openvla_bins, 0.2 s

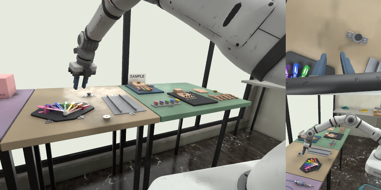R -307 -43 719, -36 80 47, 62 -17 77, 32. Camera 1060, 7 -96 -28

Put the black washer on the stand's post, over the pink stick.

134 120 169 126 154 136 83
